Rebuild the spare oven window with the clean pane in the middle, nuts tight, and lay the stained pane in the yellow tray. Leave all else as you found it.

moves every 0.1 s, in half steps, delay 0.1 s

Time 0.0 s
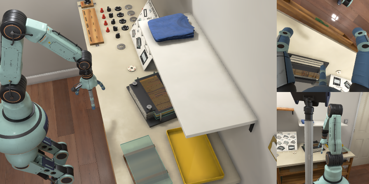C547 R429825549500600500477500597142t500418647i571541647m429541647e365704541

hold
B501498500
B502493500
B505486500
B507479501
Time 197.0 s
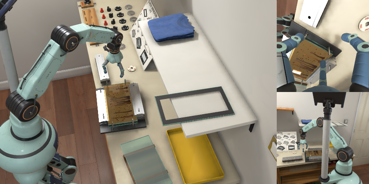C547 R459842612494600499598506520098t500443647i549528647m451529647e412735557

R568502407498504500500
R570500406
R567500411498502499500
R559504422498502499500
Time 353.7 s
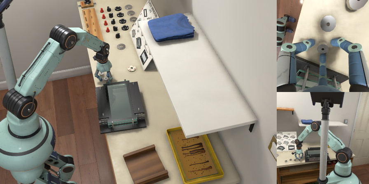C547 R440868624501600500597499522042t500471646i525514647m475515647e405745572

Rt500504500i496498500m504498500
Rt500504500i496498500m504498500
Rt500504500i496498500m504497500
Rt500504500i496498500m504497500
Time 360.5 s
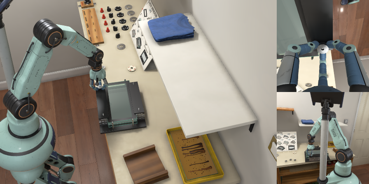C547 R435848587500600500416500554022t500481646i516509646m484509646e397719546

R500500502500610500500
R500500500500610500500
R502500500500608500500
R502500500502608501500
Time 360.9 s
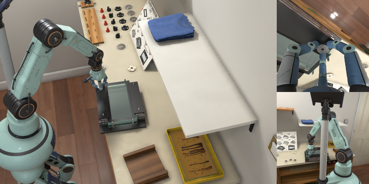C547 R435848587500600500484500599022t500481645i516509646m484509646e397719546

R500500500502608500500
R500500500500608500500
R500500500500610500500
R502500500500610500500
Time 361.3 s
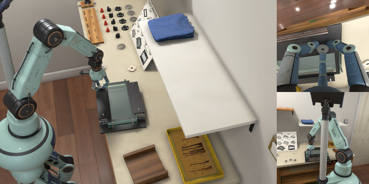C547 R435848587500600500561500579022t500481645i516509646m484509646e397719546

R500500500500610500500
R500500500502608501500
R500500500502608500500
R500500500500610500500
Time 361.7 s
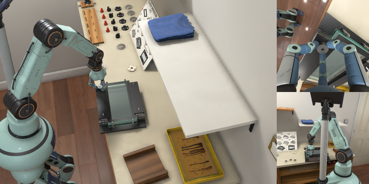C547 R435848587500600500600500509022t500481645i516509646m483509646e398719546

R500500500500610500500
R500500500500608500500
R500500500500608500500
R500500500500610500500
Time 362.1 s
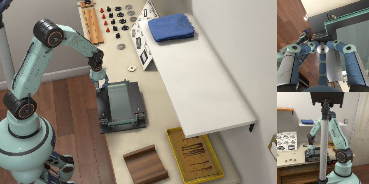C547 R435848587500600500580500440022t500481646i516509646m484509646e397719546

R500500500502608500500
R500500500502610500500
R500500500500610500500
R500500500500602500500
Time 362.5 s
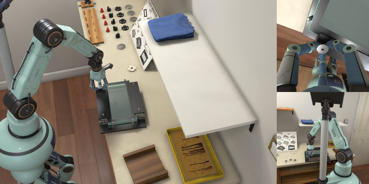C547 R435848587500600500500500400022t500481646i516509646m484509646e397719546

R500500500500562500500
R500500500500522500500
hold
R500500500500500500500
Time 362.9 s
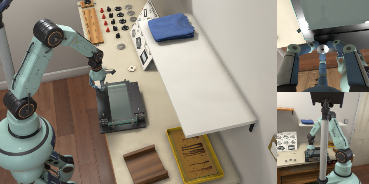C547 R435848587500600500453500412022t500481645i516509646m484509646e397719546

Rt500515493i481489489m519489489
Rt500505498i493496497m507496497
R500500500500492500500t500499500i501500500m499500500
R500500500500452500500t500497500i502502500m498501500
R500500500500412500500t500496500i504502500m497502500
R500500500500394500500
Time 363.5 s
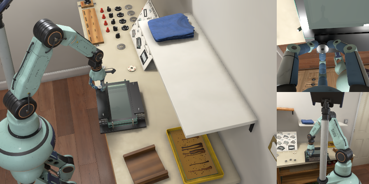C547 R435848587500600500467500406026t500478646i518511646m481509646e397719546

R500500500500390500500m498502500
R500500500500390500500t500499500i502501500m498502500
R500500500500392500500t500499500i502501500
R500500500500392500500t500498500i502501500m498501500
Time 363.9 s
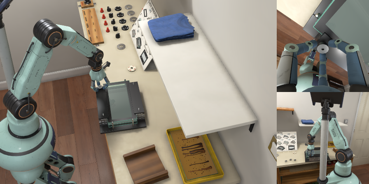C547 R435848587500600500546500411033t500476646i521512646m479512646e397719546

R500500500500390500500
R500500500500388500500
R500500500500390500500
R500500500500390498500
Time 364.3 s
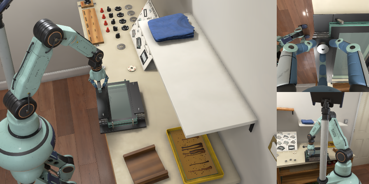C547 R435848587500600500596500473036t500474646i523513646m477513646e397719546

R500500500500390498500
R500500500500392500500
R500500500498392500500
R500500500498392500500
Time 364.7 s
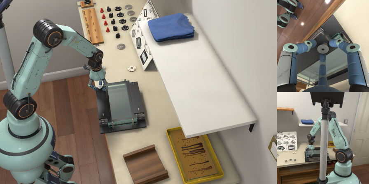C547 R435848587500600501584500554037t500474646i523513646m477513646e397719546

R500500500500390500500
R500500500500390500500
R500500500500390500500
R500500500500390500500
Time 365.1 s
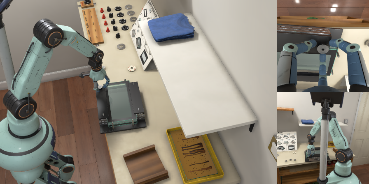C547 R435848587500600500518500598037t500474646i523513646m477513646e397719546

R502500500500392498500
R500500500500392498500
R500500500500390500500
R500500500500390500500
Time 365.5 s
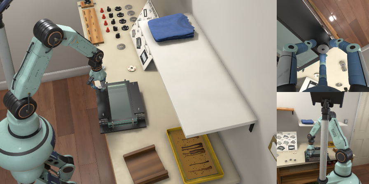C547 R435848587500600500440500580037t500474646i523513646m477513646e397719546

R500500500500390500500
R500500500500390498500
R500500500500392498500
R500500500500392500500
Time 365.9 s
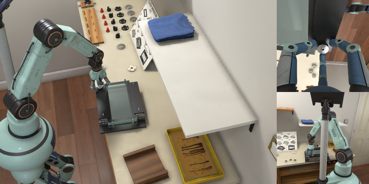C547 R435848587500600500400500509037t500474646i523513646m477513646e398719546

R500500500500396500500
R500500500500436500500
hold
hold
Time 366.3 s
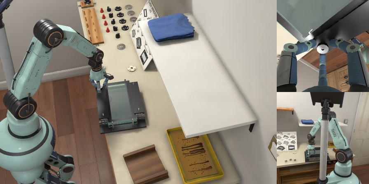C547 R435848587500600500417500444037t500474646i523513646m477513646e398719546

hold
Rt500504500i496498500m504498500
hold
R500500500500502500500i496498500m504498500
R500500500500510500500t500503501i496498500m504498500
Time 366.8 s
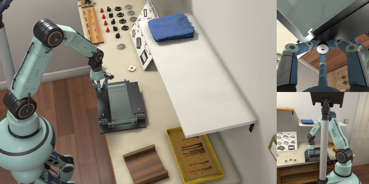C547 R435848587500600500418500443033t500476646i521512646m479512646e398719546

R500500500500548500500t500503501i496498500m504498500
R500500500500588500500t500504500i496498500m504498500
R500502500500604500500t500504498i495498498m504497498
R500502500500608500500t500512495i485492492m514490492
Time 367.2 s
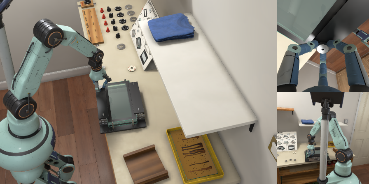C547 R435848587500600500403500475026t500479647i518510647m482511647e397719546

R500502500500608500500t500519490i476487484m523485484
R500500500500610500500t500521489i474486483m525484483
R500500500500608502500t500520489
R500500500500610502500
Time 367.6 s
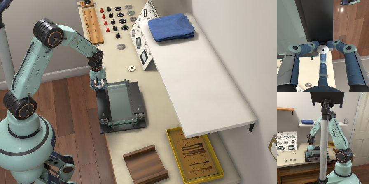C547 R435848587500600500416500554022t500481646i516509646m483510646e397719546

R500500500500610500500
R500500500500608500500t500519490
R500498500500610500500
R500500500500608500500
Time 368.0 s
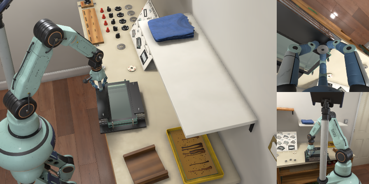C547 R435849587500600500483500598022t500481646i516509646m483510646e398719546

R500500500500610500500
R500498500502610501500
R500498500502610501500
R502500500500610500500
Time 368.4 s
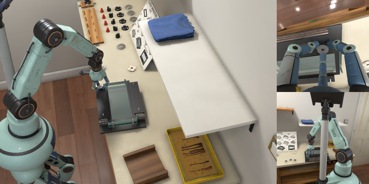C547 R435849587500600500552500586022t500481646i516509646m483510646e398719546

R500500500500610500500
R500498500500610500500
R500498500500610500500
R500498500500608500500
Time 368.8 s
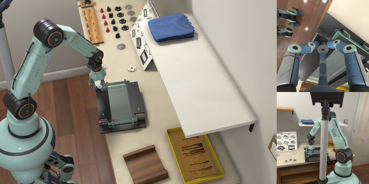C547 R435849587500600500598500520022t500481646i516509646m483510646e398719546

R500498498500610500500
R500498498502608500500
R500498500502608500500
R500498500500610500500
